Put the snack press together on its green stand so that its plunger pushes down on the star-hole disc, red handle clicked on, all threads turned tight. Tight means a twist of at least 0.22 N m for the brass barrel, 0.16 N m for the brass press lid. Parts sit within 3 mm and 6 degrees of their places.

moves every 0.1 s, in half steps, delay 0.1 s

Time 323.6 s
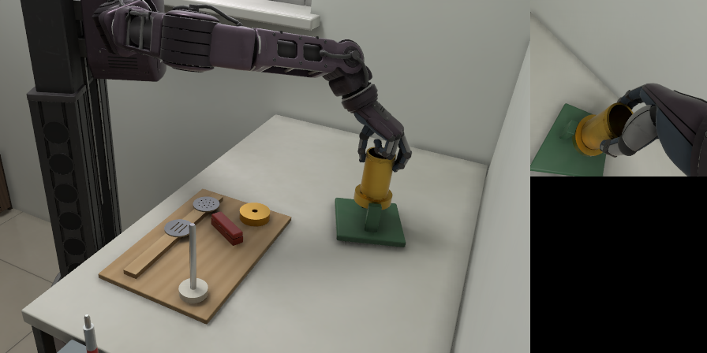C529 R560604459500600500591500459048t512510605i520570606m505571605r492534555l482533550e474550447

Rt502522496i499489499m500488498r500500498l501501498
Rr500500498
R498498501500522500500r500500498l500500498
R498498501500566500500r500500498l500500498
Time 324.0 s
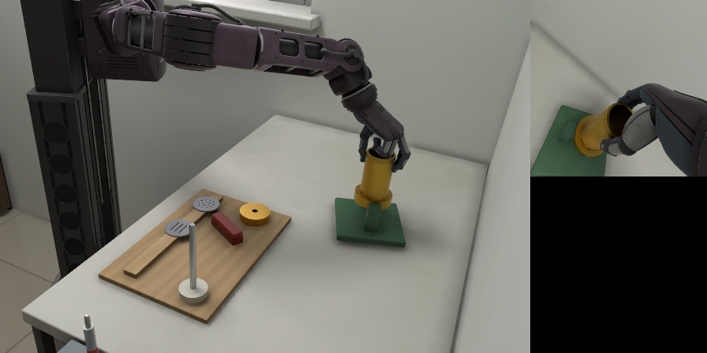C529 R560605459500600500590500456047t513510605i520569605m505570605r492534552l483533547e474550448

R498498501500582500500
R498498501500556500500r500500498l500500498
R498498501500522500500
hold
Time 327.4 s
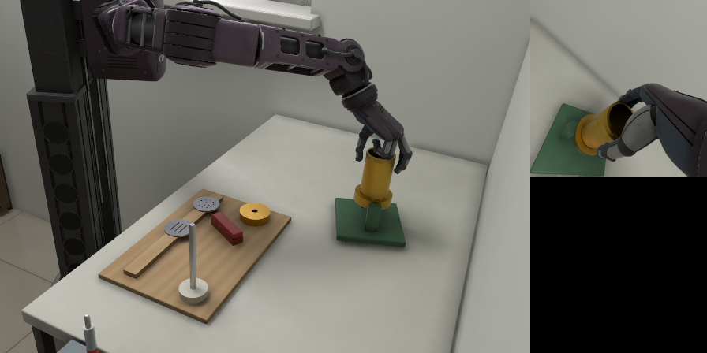C529 R559605459499600500594501465062t513502605i520577606m505576605r492534555l482533550e475549448

R501498502501398497500
R501498502501400497500
R500498500501426497500
R499498503499462498500
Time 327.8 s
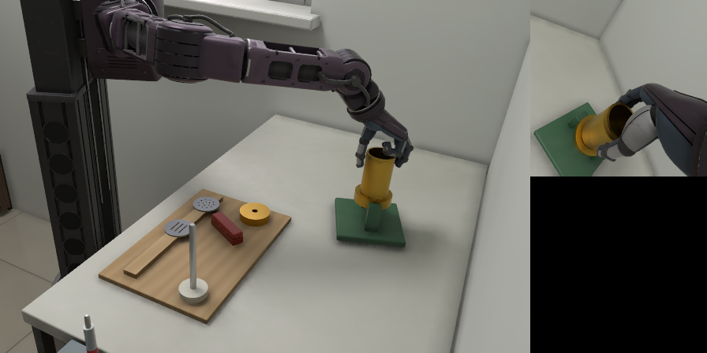C529 R560605459500600500595500531062t513502605i520577606m505576605r492534555l482533550e472554445

hold
R497498503500498500500
hold
hold
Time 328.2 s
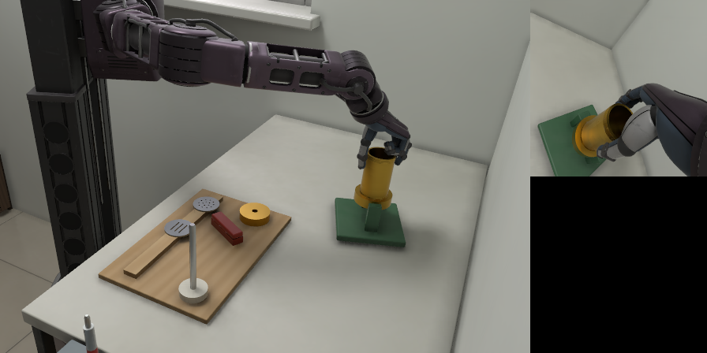C529 R560604459500600500592500540062t513502605i520577606m505576605r492534555l482533550e473556446

Rt500504500i500497500m500495500
R498498501498502501500
Rt500504500i500497500m500495500
R498498501500504500500t500504500i500497500m500495500
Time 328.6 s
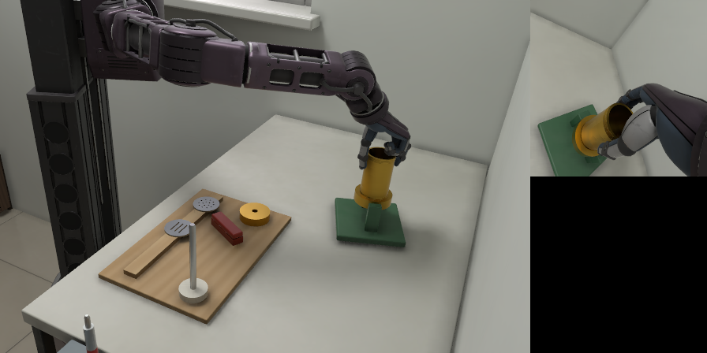C529 R560605459500600500592500539056t513505605i520574606m505572605r492534555l482533550e473556446

Rt500504500i500497500m500495500
R498498501500506500500t500504500i500497500m500498500
R497498503500506500500t500499500i500497500m500501500
R497498503500512500500i500496500
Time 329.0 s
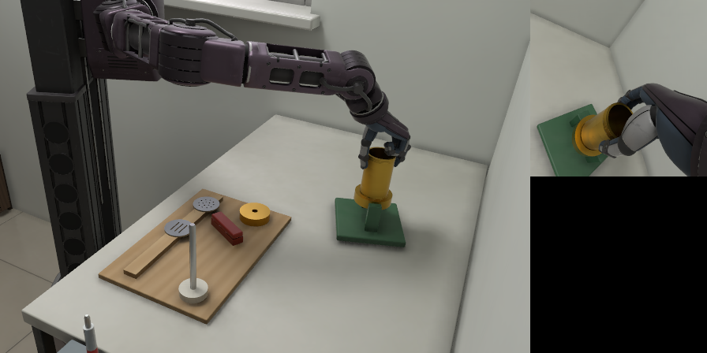C529 R560605459500600500593500536051t513508605i520571606m505570606r492534555l482533550e473556446

R499498503500542500500
R498498501497572499500t500504500i500499500m500497500
R496496501499564498500t500512499i499496499m500493499r500500498l500500498
R498496501501534497500t501520497i499492499m500490498l501500498
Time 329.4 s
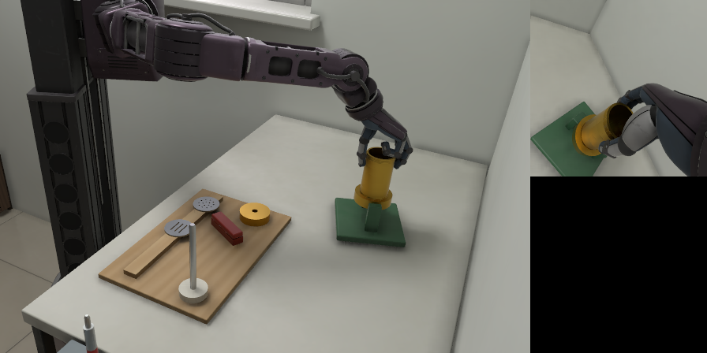C529 R560605459500600499600500506050t513508605i520570606m505571606r492534555l482533550e471553445

Rt502521497i499490499m500489498r500500497
Rt502522496i499488499m499487497l501501498
Rr500500498
R499498503500514500500r500500498l500500498
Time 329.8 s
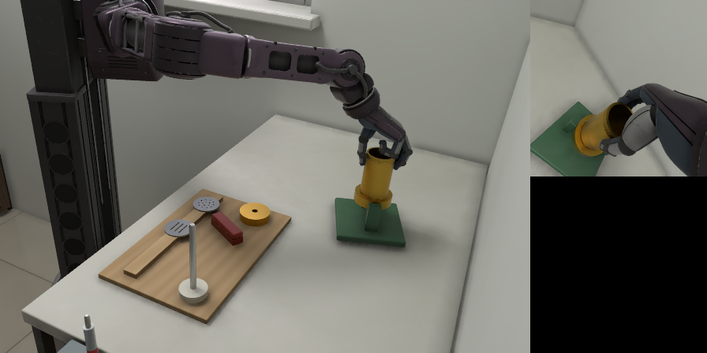C529 R560605459500600500600500498047t513510605i520569605m505569605r492534552l483533547e471553445

R497498503498550501500r500500498l500500498
R497498503498578501500
R497498503499566498500r500500498l500500498
R498496501
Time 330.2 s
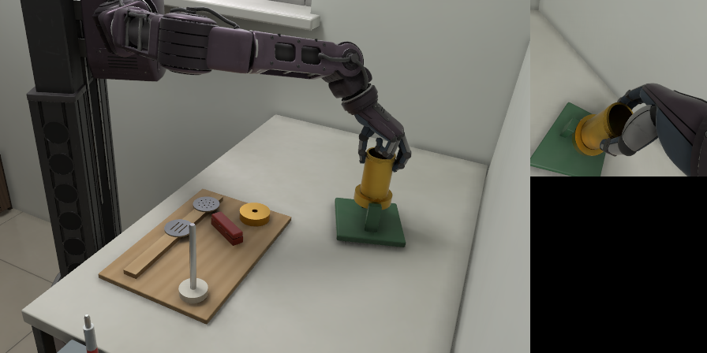C529 R560605459500600500594500465047t513510604i520569605m505569605r492534550l482533545e473551446

R498496501500508500500
Rr500501498l500501499
hold
R496498501500522500500
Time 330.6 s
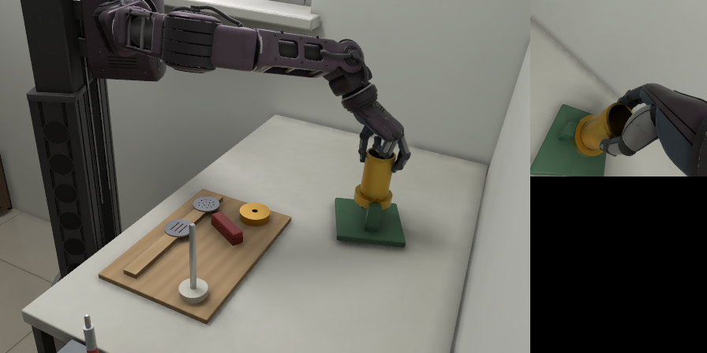C529 R560605459500600500591500458047t513510605i520569605m505569605r492534548l482534544e474551447

R496498501500564500500
R497498503500582500500
R497498503499558498500
hold
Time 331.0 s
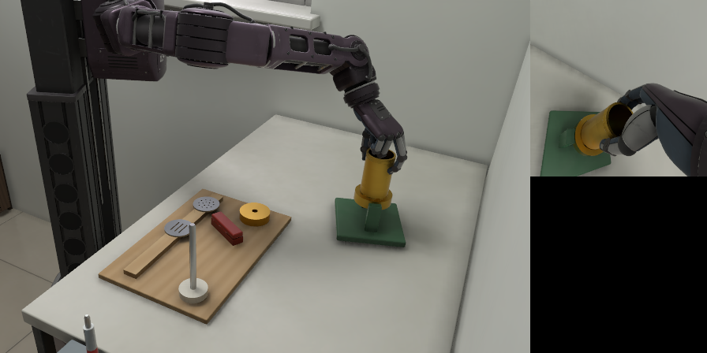C529 R560605459500600500569500427047t513510604i520569605m505569605r492534548l482534543e479550451

hold
Rt500521496r500501499l500501499
R496498501498504501500
R497498503501540502500e527478530
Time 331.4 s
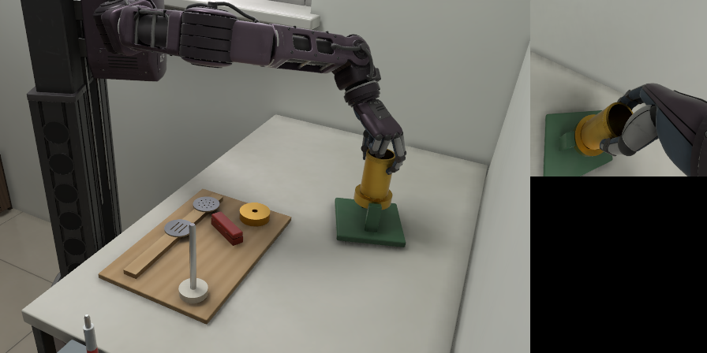C529 R560605459501600500565500424047t513510604i520569605m505569605r492535547l482535543e480550452

R497498503501580502500e557456568
R497496503500574500500
R497496503497538499500
hold
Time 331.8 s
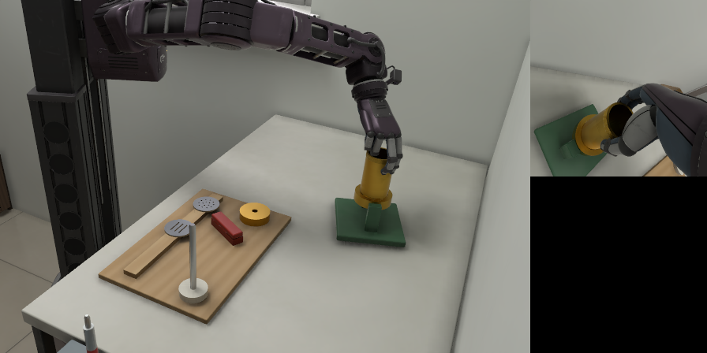C529 R560605459500600500531500405047t512510604i520569605m505569605r492535547l482535542e488544461

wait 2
Rt500512499i499493500m500493499
Rt500501500i500499500m500499500
Rt500498500i500502500m500502500
Rt500496500i500504500m500504500
Rt500492500i500507500m500507500r500500501l500500501
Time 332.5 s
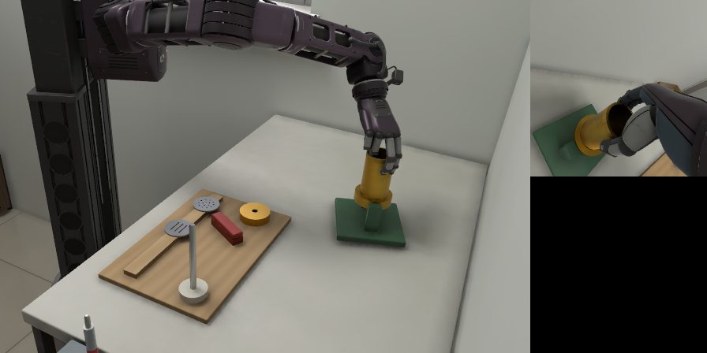C529 R560605459500600500530500405050t513509604i521571606m505571605r492535547l482535542e488544462

Ri499507500m500507500r500499503l500499503
R498498501t500496500i499502500m500503500r500499506l501498505
Rl500499503
Rm500499500l501498503
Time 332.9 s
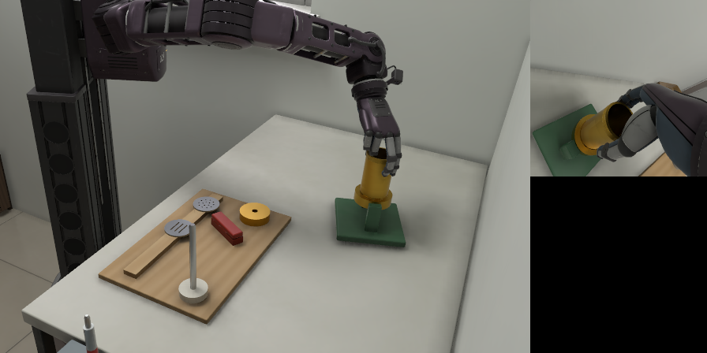C529 R559604459500600500530500405064t513502605i520578606m505578605r492534550l482534545e488544462

Rt500501500r500500502l501499502
Rl501499502
R499500503500496500500r500500502
R498500501500492500500l500500501
R498498501500488500500
